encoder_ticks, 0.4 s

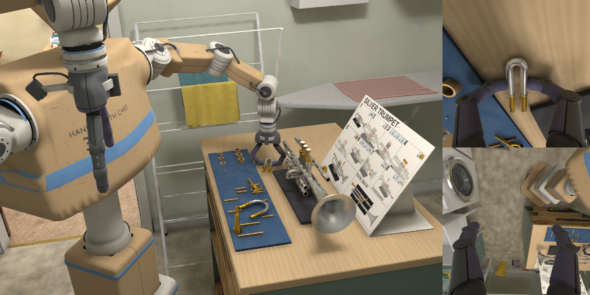R joints 163 27 -124 105 -84 60 27, 297 -258 480, 0 0 -100, -57 82 0, 126, tips 0 -74 146, 0 74 147. L joints 44 75 -77 65 -57 5 -89, 253 620 0, 0 -2 -100, 98 21 0, 28, tips 0 24 130, 0 -20 130. Torso joints 628. Base. Camera 728 -716 784, -40 80 -44, 91 42 -6
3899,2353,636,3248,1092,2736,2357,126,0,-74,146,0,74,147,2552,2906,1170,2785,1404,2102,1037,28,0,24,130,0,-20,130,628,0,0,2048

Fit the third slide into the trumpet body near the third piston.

3899,2353,636,3249,1092,2736,2357,126,0,-74,146,0,74,147,2575,2942,1185,2833,1366,2092,1048,13,0,18,128,0,-12,127,628,0,0,2048
